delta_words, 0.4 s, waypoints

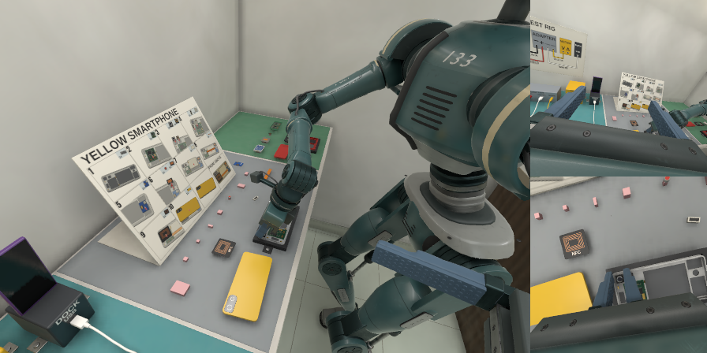R 21 514 482, -34 93 11, 31 0 95, 18. L 82 177 89, -84 7 54, 54 -5 84, 110. Base. Camera 546, 3 58 82, 100 -6 0

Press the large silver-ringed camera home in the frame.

R left 1 up 4 away 1 tipaway 0 B500500500
